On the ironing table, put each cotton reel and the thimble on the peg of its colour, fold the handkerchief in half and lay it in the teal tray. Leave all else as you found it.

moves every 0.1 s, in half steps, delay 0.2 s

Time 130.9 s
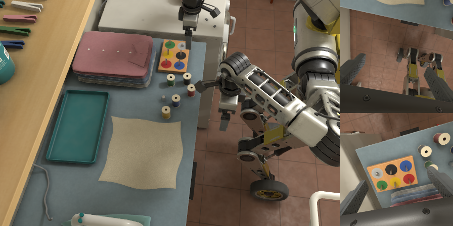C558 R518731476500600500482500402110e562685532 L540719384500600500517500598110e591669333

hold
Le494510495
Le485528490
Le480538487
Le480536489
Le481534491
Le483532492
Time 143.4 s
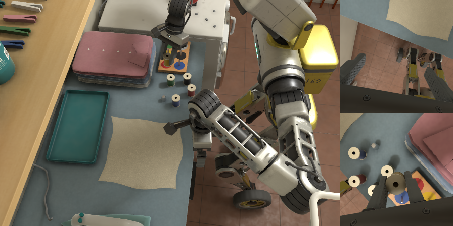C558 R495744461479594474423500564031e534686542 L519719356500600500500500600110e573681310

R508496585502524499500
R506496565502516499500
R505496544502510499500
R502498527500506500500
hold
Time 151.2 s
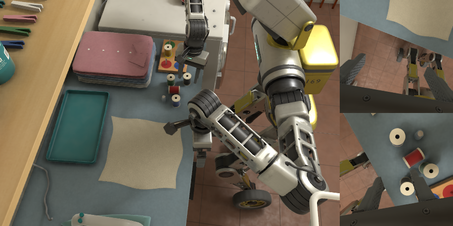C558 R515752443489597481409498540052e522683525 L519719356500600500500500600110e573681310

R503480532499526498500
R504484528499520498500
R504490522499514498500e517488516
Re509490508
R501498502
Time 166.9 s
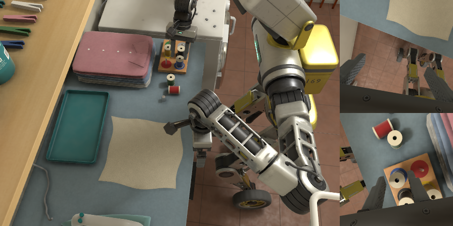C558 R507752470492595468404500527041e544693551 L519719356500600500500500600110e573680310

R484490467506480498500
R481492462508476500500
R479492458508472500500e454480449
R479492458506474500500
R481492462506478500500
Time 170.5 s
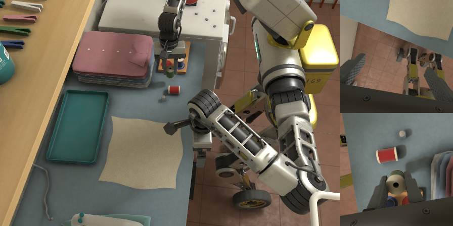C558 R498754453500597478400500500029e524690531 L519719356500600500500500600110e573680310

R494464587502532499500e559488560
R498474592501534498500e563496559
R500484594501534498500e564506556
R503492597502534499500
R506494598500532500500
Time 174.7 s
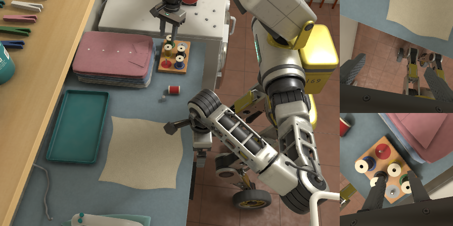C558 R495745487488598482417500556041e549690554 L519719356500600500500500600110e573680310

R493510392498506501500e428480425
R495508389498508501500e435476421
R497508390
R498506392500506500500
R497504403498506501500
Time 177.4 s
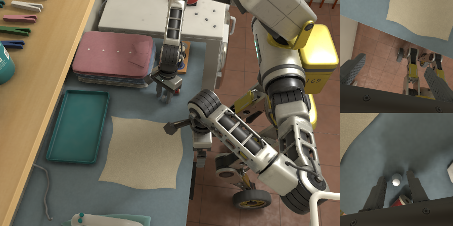C558 R491770431487598483424501565038e513692507 L519719356500600500500500600110e573680310

hold
hold
R500496500
R500480500
R499460502
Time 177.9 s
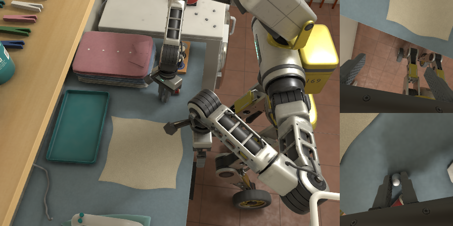C558 R491770432487598483424501565018e513692507 L519719356500600500500500600110e573680310

R499440511500502500500
R499428525500506500500
R500432550500508500500
R503446574502508499500
R510462593502508499500e544478581
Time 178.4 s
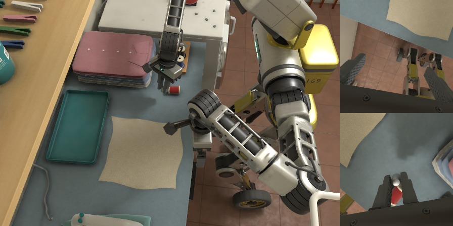C558 R491756435486597483425501567018e516686511 L519719356500600500500500600110e573680310

R518474603500510500500e555484590
R523482606500512500500
R527488607501512498500
R531492608501512498500
R533492607502512499500
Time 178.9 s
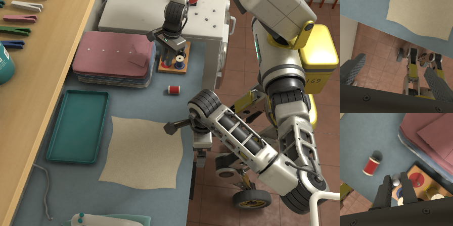C558 R495747462484597484432501573018e529682534 L519719356500600500500500600110e573680310

R540492603502512499500
R546494599502510499500
R546498587502508499500
R542498573500506500500
R534500553502504499500
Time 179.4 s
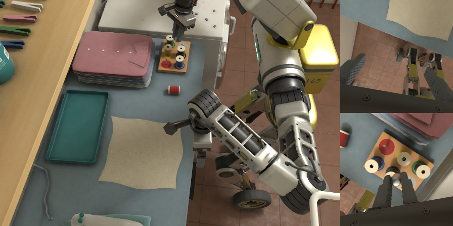C558 R506745489483598486440501580018e552689555 L519719356500600500500500600110e573680310

R524500533502504499500
R511500516
hold
hold
hold
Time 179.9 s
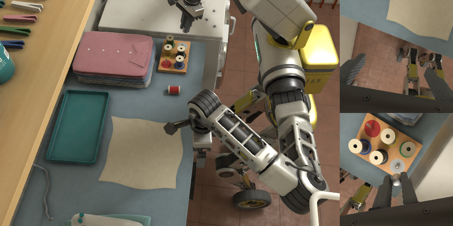C558 R513745499482598488443500582018e567697562 L519719356500600500500500600110e573680310

R495516497
R492536494
R490552493
R492560494e489500497
R497560497
R499552498
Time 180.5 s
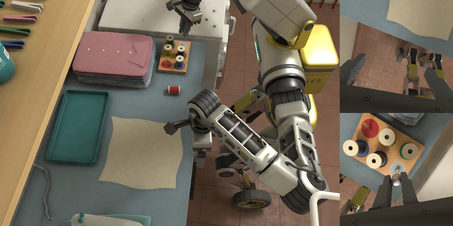C558 R511752498483598488443500582018e565697562 L519719356500600500500500600110e573680310

R500542500
R500532500
R500516500
hold
hold
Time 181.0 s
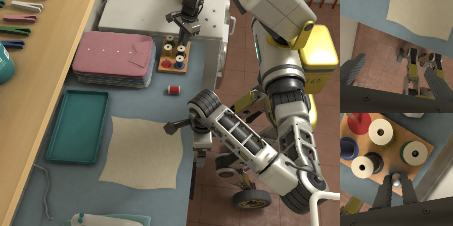C558 R511765498483598488443500582018e563699561 L519719356500600500500500600110e573680310

R500500500500500500534
hold
hold
hold
R500490500
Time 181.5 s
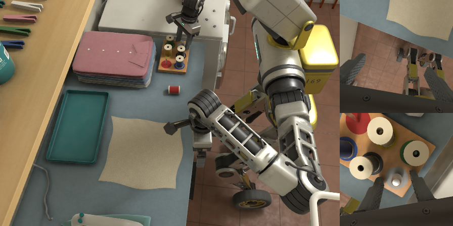C558 R511765498482598488443500582052e563699561 L519719356500600500500500600110e573680310

R500472500
R500456500499496498500
R502448499503488495500
R501452498505480494500
R502462493506476492500
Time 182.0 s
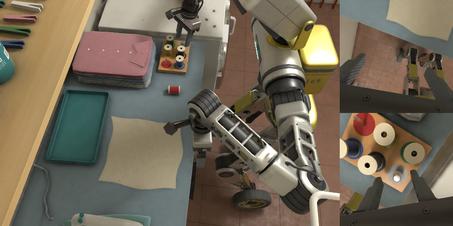C558 R511758498484598487441501581052e564698561 L519719356500600500500500600110e573680310

R502472491508476491500
R499478490508478493500
R500484487507480494500
R500488485507480494500
R499490484507480494500
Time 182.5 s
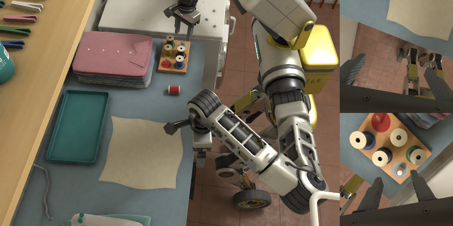C558 R511750496492599491425500567052e559693559 L519719356500600500500500600110e573680310

R500494479507478494500e467476478
R500496477508474493500
R498498473513468494500
R498500473513466494500
R498500473513466494500
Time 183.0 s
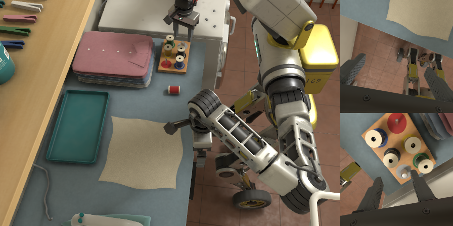C558 R511747491500600498413501549052e550688554 L519719356500600500500500600110e572680310

R499500475513466496500
R497500476513466496500
R497500476513466496500
R497500476514466498500
R495500476515468500500e469480457
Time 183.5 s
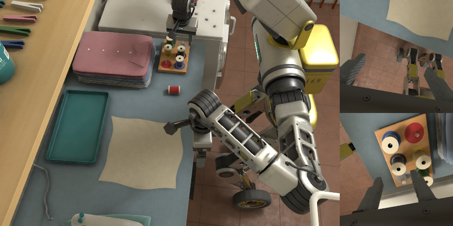C558 R510748484503599511402501518052e538683544 L519719356500600500500500600110e572680310

R495500476515468500500e471480456
R495500476515466502500e473484458
R493500477513466502500e476488459
R493500477513466502500
R493498477514466504500
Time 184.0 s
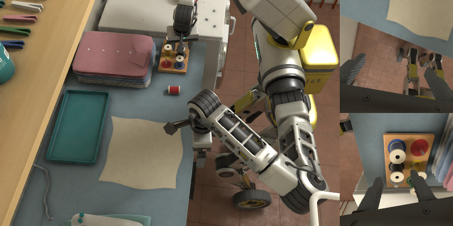C558 R509748477497597525401500486052e529678532 L519720356500600500500500600110e573680310

R493500477514466504500
R493500475514466504500
R493500475512466507500
R493498475512466507500
R493500475513466509500
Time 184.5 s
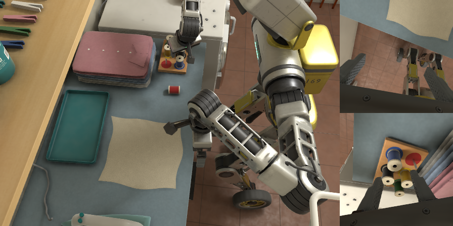C558 R507747470484592534410501456052e524676521 L519719356500600500500500600110e573680310

R492500473511466509500
R492500473509468510500
R492502471509468510500
R494504471509466510500
R495504468510466512500e496488464
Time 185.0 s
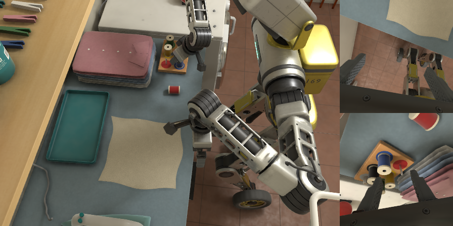C558 R505747463465586536429500430052e520674512 L519719356500600500500500600110e573680310

R495504468508466512500
R497504468508466512500
R497506468506466513500
R498508465506466513500
R502510464504466513500
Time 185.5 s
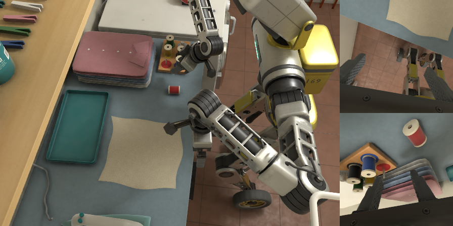C558 R504749455445579528455500411052e519672502 L519719356500600500500500600110e573680310

R506512463504466513500
R508512464502468514500
R509512466501472512500
R509512472501478510500
R506510479500486506500
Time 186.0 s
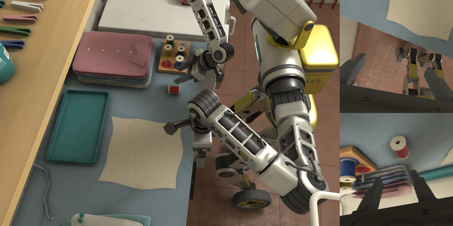C558 R505751445429570511484500401052e518672493 L519719356500600500500500600110e573680310

R505506488501492504500
R503502495501496502500
hold
hold
R492518502
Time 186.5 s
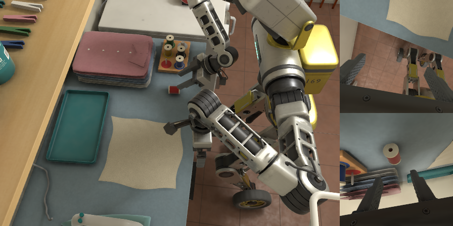C558 R506753441425566504494500400052e517674488 L519719356500600500500500600110e573680310

R486536502
R480554502
R477560500
R482552501
R488536501
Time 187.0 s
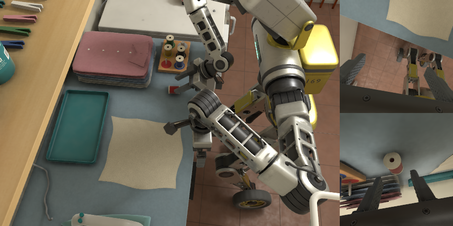C558 R503762441425566504494500400052e515678487 L519719356500600500500500600110e573680310

R494518500
R498506501
hold
hold
R500500500500500500472
hold
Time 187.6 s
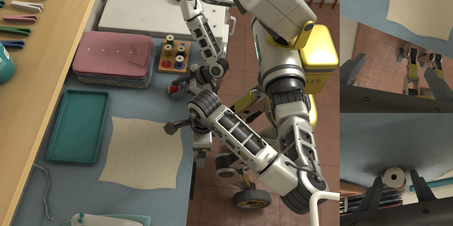C558 R500769442425566504494500400052e513684485 L519719356500600500500500600110e573680310

hold
hold
R500498500
R500490500
R500478500501500498500
R501462504504506493500
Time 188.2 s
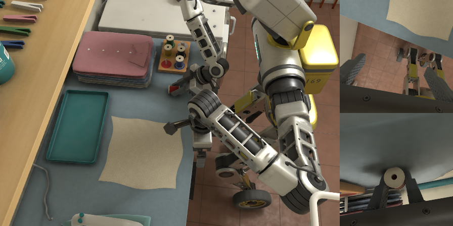C558 R500769442425566504494500400029e513684485 L519719356500600500500500600110e573680310

R502450508507512488500
R498438515502518485500
R494432521494524487500
R493440527490528493500
R493454527485530498500
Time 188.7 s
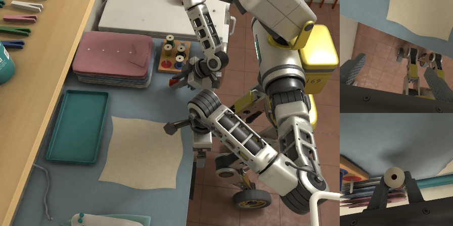C558 R500757443432572512486503401029e516676491 L519720356500600500500500600110e573680310

R495474518474538503500e508490527
R498492507461550509500
R498500501448564515500
R500500500439572518500
R500500500435578519500
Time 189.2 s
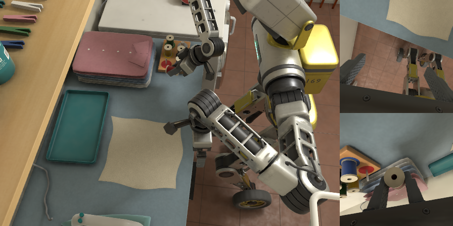C558 R499747449437576518454483413029e519671501 L519719356500600500500500600110e573680310

R500500500433582520500
R500500500431582520500
R500500500431582520500
R500502500431582520500
R500502500430582518500e493530506
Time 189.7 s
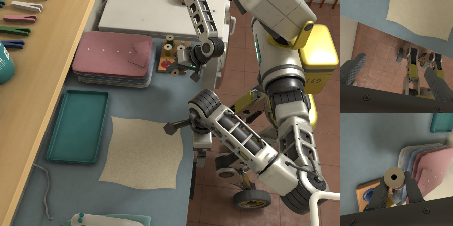C558 R499747449437575518422438488029e516680504 L519720356500600500500500600110e573680310

R500500500432582518500e497512503
R500498500437578518500e498504501
R500500500444568516500e498506501
R501500502452556514500e502494501
R497498511464544511500
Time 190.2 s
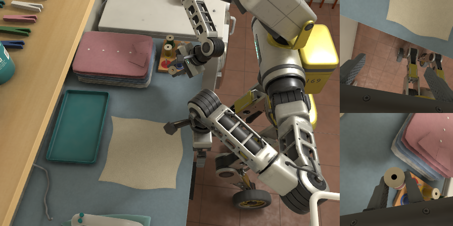C558 R499747449437575518460448575029e514686505 L519719356500600500500500600110e573680310

R497494524473534508500e507496525
R494492543476528505500
R491492561477528507500
R489496570477528507500
R489502570477528507500
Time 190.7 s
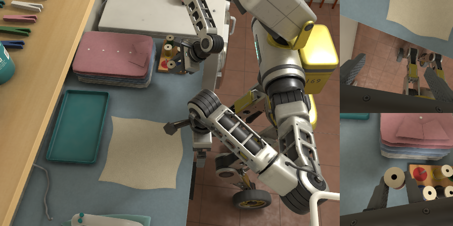C558 R498746454437576518498476597029e516685512 L519719356500600500500500600110e573680310

R493506560481524506500
R495506547485520504500
R494506531488516503500
R497506518492510502500
R498502507496504501500
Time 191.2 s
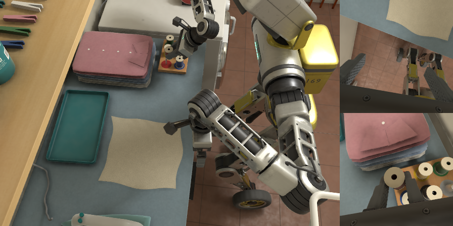C558 R496746471437576518522496597029e524690531 L519719356500600500500500600110e573680310

R501500502
hold
hold
R490514501
R482526503
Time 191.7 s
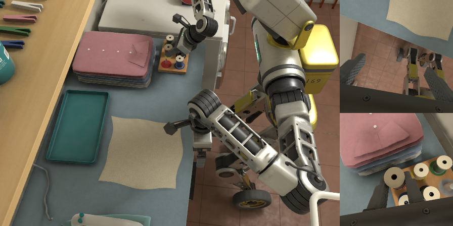C558 R496747473437576518527500596029e526691534 L519719356500600500500500600110e573680310

R485534504e498512499
R494536502
R499538498
R500540500
R500538500
